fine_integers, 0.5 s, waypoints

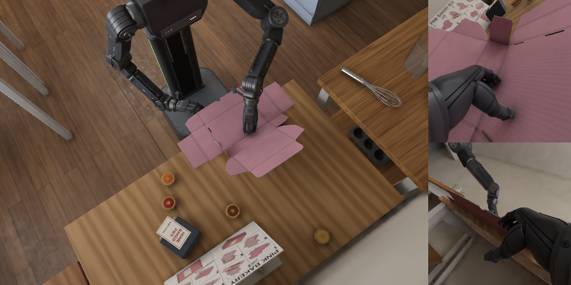R 336 -94 735, 75 52 -41, 34 24 91, 66, tips 12 0 105, 18 78 106, 3 79 105, -10 78 102, -23 79 90. L 543 39 795, 2 -1 -100, -77 64 -2, 66, tips 13 -1 104, 18 -79 105, 3 -79 106, -10 -79 102, -23 -79 90. Base. Camera 1045 -318 2122, -35 13 -93, 53 84 -9
33610,-9353,73504,10565,20245,13078,6591,1250,6,10462,1794,7812,10552,332,7903,10509,-1032,7841,10239,-2310,7928,9012,54292,3853,79464,-13244,28356,-221,6587,1287,-72,10432,1801,-7902,10547,272,-7936,10565,-1047,-7867,10215,-2298,-7903,9020,0,0,0

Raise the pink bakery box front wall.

37911,-7568,80662,11347,23200,10352,6593,1255,8,10463,1792,7824,10551,335,7914,10511,-1075,7957,10228,-2316,8005,9014,54117,3836,78429,-13270,28500,-33,6469,1419,-316,10464,1719,-7841,10554,512,-8218,10640,-1091,-7843,10275,-2318,-8024,8965,55,39,5
